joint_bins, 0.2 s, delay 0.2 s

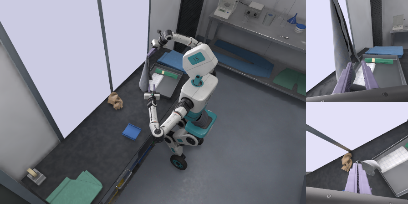R joints 149 -6 -112 45 135 -86 80, 513 64 495, 49 20 -85, -40 -81 -43, 2. L joints 37 91 -46 140 136 -5 -53, 422 130 236, 58 -80 -17, -81 -59 0, 28. Torso joints 252. Base. Camera -290 1231 1639, 33 -53 -78, -81 -58 6

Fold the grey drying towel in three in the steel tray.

128 128 128 128 128 128 128 2 127 123 126 129 89 130 163 61 128 128 128 128
